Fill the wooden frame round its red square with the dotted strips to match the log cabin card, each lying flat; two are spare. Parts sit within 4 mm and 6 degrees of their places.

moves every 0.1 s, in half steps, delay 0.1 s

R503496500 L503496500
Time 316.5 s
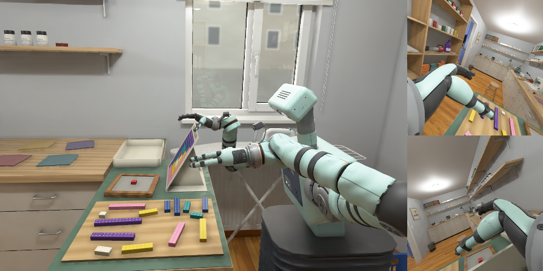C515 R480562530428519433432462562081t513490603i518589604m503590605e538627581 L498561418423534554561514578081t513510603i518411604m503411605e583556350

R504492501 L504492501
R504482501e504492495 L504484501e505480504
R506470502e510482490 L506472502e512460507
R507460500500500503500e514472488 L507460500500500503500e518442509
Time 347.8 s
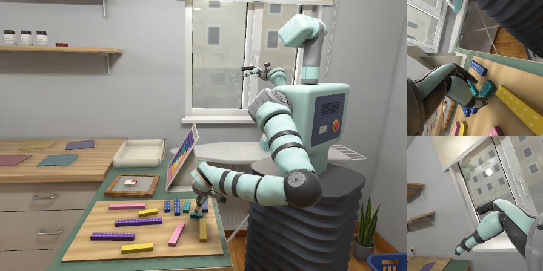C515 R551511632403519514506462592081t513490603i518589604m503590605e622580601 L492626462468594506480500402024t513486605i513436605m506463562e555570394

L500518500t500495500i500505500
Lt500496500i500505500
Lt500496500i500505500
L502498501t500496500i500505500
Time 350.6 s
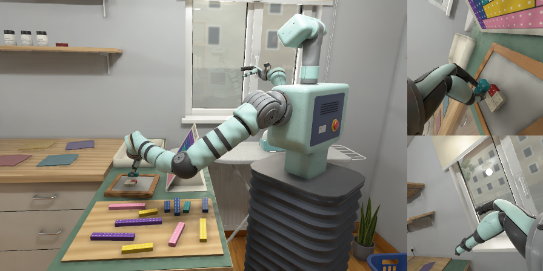C515 R551511632403520514506462592081t513490603i518589604m503590605e622580601 L418619529468595500498500400009t513476604i513447605m506462553e482578455

L496524532
L503514512
hold
hold
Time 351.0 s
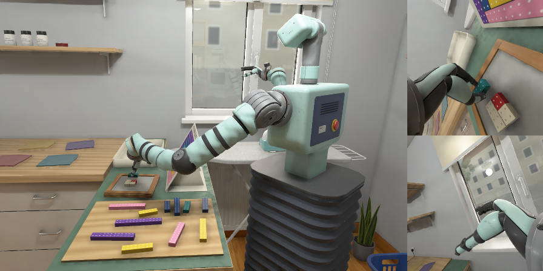C515 R551511632403519514506462592081t513490603i518589604m503590605e622580601 L417623533467594500499500400009t513476604i513447605m506462553e482579460

L503498500
hold
hold
L502508501501504498500t500494498i501507498
L502516501502506497500t500501500i500501500
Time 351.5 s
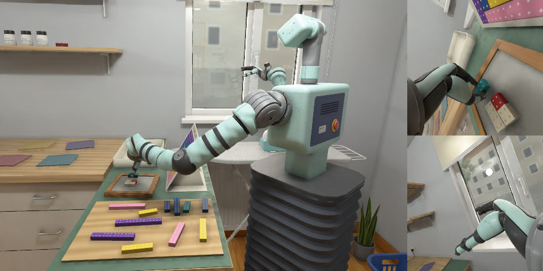C515 R551511632403520514506462592081t513490603i518589604m503590605e622580601 L417624533468595501498500400009t513476604i513447605m506462553e483579461

L502514501i500499500
L501510498t500501500i500498500
L501506498t500501500i500498500
Lt500502500i500497500
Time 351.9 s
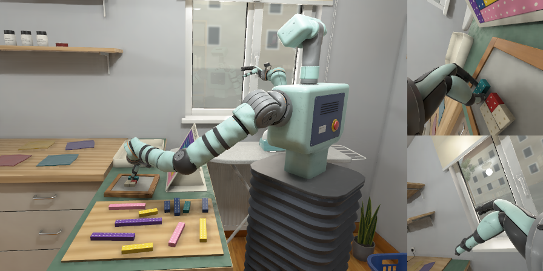C515 R551511632403520514506462592081t513490603i518589604m503590605e622580601 L417627534468595502496501400013t513478604i513444605m506462553e483580462

Lt500502500
L502496497496500499500i500498500m500501503
L503492500484500501500m500500505
L502488504472500501500i500499500m500500505
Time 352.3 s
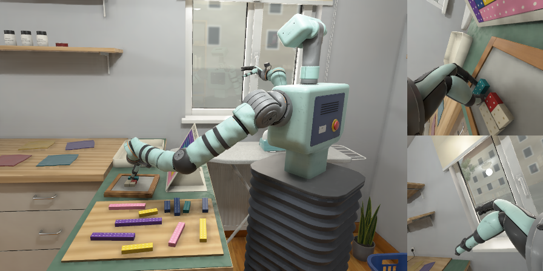C515 R551511632403520514506462592081t513490603i518589604m503590605e622580601 L417627534468595497496495400015t513480604i513442605m506463555e482579463

L500486503469500502500m499500505
L501488498472500501500m499501504
L503490490483500500500
L503492482494500501500m500500502
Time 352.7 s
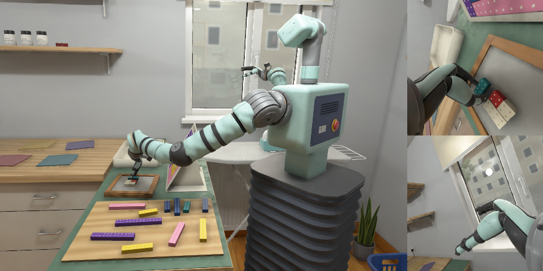C515 R551511632403520514506462592081t513490603i518589604m503590605e622580601 L417625532468592478496476403015t513480604i513441605m505464560e479574468

L502496481m500500502
L502498484
L503496490
L502496494
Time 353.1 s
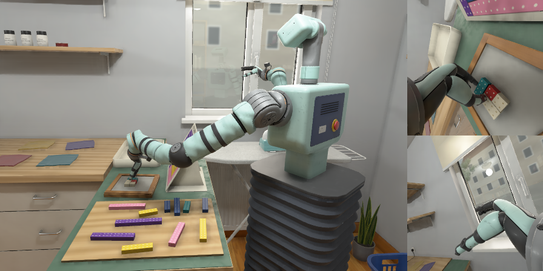C515 R551511632403519514506462592081t513490603i518589604m503590605e622580601 L417625529467592478496476403015t513480604i513441605m505464562e479575465

hold
hold
L503490502
L501484506
